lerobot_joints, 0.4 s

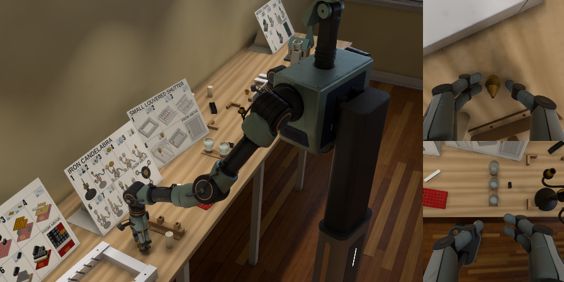R joints 3 -6 126 -5 -108 67, 464 -216 280, 35 2 -94, 32 -94 10, 35, tips 0 -26 146, 12 26 147, -12 25 146. L joints 17 26 52 26 -72 150, 464 471 17, 1 0 -100, 97 -24 1, 40, tips 0 29 145, 12 -28 146, -12 -28 146. Torso joints 871. Base. Camera -748 1373 1424, 58 -61 -54, -73 -69 0
{"right_j1.pos": 2.9, "right_j2.pos": -5.8, "right_j3.pos": 126.4, "right_j4.pos": -4.5, "right_j5.pos": -108.5, "right_j6.pos": 67.3, "right_grip.pos": 27, "right_thumb_x.pos": 0.0, "right_thumb_y.pos": -26.4, "right_thumb_z.pos": 145.5, "right_index_x.pos": 11.5, "right_index_y.pos": 25.7, "right_index_z.pos": 146.5, "right_middle_x.pos": -11.5, "right_middle_y.pos": 24.8, "right_middle_z.pos": 146.1, "left_j1.pos": 16.9, "left_j2.pos": 25.6, "left_j3.pos": 52.2, "left_j4.pos": 25.9, "left_j5.pos": -72.1, "left_j6.pos": 150.1, "left_grip.pos": 32, "left_thumb_x.pos": 0.0, "left_thumb_y.pos": 29.2, "left_thumb_z.pos": 145.4, "left_index_x.pos": 11.5, "left_index_y.pos": -27.7, "left_index_z.pos": 146.2, "left_middle_x.pos": -11.5, "left_middle_y.pos": -27.6, "left_middle_z.pos": 146.3, "t1.pos": 870.9, "forward.pos": 0.0, "left.pos": 0.0, "turn_left.pos": 0.0}

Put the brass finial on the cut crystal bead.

{"right_j1.pos": 3.0, "right_j2.pos": -5.9, "right_j3.pos": 126.3, "right_j4.pos": -4.6, "right_j5.pos": -108.5, "right_j6.pos": 67.2, "right_grip.pos": 27, "right_thumb_x.pos": 0.0, "right_thumb_y.pos": -26.4, "right_thumb_z.pos": 145.6, "right_index_x.pos": 11.5, "right_index_y.pos": 25.8, "right_index_z.pos": 146.5, "right_middle_x.pos": -11.5, "right_middle_y.pos": 24.9, "right_middle_z.pos": 146.0, "left_j1.pos": 17.1, "left_j2.pos": 25.6, "left_j3.pos": 51.6, "left_j4.pos": 25.8, "left_j5.pos": -71.8, "left_j6.pos": 149.9, "left_grip.pos": 21, "left_thumb_x.pos": 0.0, "left_thumb_y.pos": 20.4, "left_thumb_z.pos": 145.4, "left_index_x.pos": 11.5, "left_index_y.pos": -21.1, "left_index_z.pos": 146.2, "left_middle_x.pos": -11.5, "left_middle_y.pos": -21.8, "left_middle_z.pos": 146.2, "t1.pos": 870.8, "forward.pos": 0.0, "left.pos": -0.2, "turn_left.pos": 0.0}
